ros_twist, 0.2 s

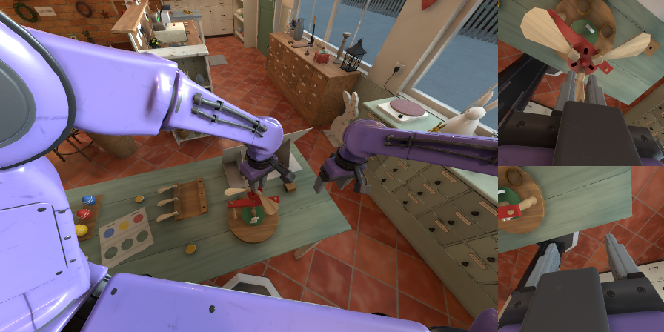R 441 -210 1068, 0 0 -100, 32 -95 0, 70. L 408 20 1080, 0 0 -100, 71 -71 0, 19. Base. Camera 125 10 1530, 62 8 -78, 13 -99 0

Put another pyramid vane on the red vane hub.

right_twist: {linear: {x: 0.000, y: 0.000, z: 0.000}, angular: {x: 0.00, y: 0.00, z: 0.00}}
right_gripper: {position: 0.070}
left_twist: {linear: {x: -0.010, y: 0.153, z: 0.055}, angular: {x: 0.01, y: -0.04, z: -0.83}}
left_gripper: {position: 0.027}
cmd_vel: {linear: {x: 0.000, y: 0.000}, angular: {z: 0.00}}
